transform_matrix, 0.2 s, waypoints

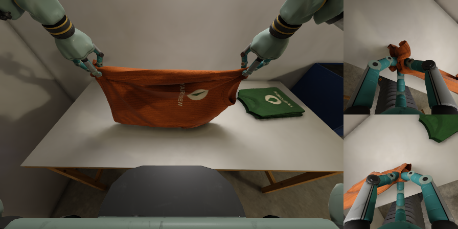R 537 -291 1163, 37 0 -93, -80 -51 -32, 5, tips 0 -12 145, 8 3 143, -10 5 143. L 531 287 1163, 37 0 -93, 81 -49 32, 7, tips 0 12 144, 10 -5 143, -10 -6 144. Base. Head 0 48. Camera 105 0 1387, 67 0 -75, 0 -100 0
right matrix: 0.470 -0.800 0.373 0.537 -0.862 -0.507 -0.001 -0.291 0.190 -0.321 -0.928 1.163; gripper: 0.005; thumb: 0.000 -0.012 0.145; index: 0.008 0.003 0.143; middle: -0.010 0.005 0.143
left matrix: 0.461 0.809 0.365 0.531 0.869 -0.494 -0.001 0.287 0.180 0.318 -0.931 1.163; gripper: 0.007; thumb: 0.000 0.012 0.144; index: 0.010 -0.005 0.143; middle: -0.010 -0.006 0.144
base: 0.000 0.000 0.000
head: 0.001 0.836

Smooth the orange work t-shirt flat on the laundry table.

right matrix: 0.461 -0.786 0.412 0.551 -0.862 -0.507 -0.001 -0.291 0.210 -0.355 -0.911 1.178; gripper: 0.008; thumb: 0.000 0.006 0.133; index: -0.013 -0.008 0.127; middle: 0.013 -0.007 0.127
left matrix: 0.453 0.795 0.405 0.545 0.869 -0.494 -0.001 0.288 0.199 0.352 -0.915 1.177; gripper: 0.006; thumb: 0.000 -0.005 0.134; index: -0.012 0.007 0.128; middle: 0.012 0.007 0.127
head: -0.001 0.836
